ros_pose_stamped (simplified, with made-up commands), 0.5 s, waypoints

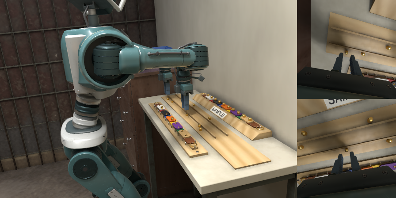R 411 111 854, 1 -1 -100, 0 -100 1, 22. L 410 404 854, 1 -1 -100, 1 -100 1, 22. Base. Camera -9 -1038 1283, 20 94 -29, 97 -23 -9
right_pose: {position: {x: 0.4108, y: 0.1110, z: 0.8539}, orientation: {x: 1.000, y: 0.000, z: 0.004, w: 0.003}}
right_gripper: {position: 0.0223}
left_pose: {position: {x: 0.4100, y: 0.4044, z: 0.8536}, orientation: {x: 1.000, y: 0.004, z: 0.006, w: 0.004}}
left_gripper: {position: 0.0220}
base: {forward: 0.0000, left: 0.0000, turn_left: 0.000}

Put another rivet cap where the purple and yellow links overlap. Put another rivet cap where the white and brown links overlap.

right_pose: {position: {x: 0.4096, y: 0.1095, z: 0.8192}, orientation: {x: 1.000, y: 0.000, z: 0.004, w: 0.003}}
left_pose: {position: {x: 0.4093, y: 0.4041, z: 0.8196}, orientation: {x: 1.000, y: 0.005, z: 0.006, w: 0.004}}
base: {forward: -0.0001, left: -0.0002, turn_left: 0.000}
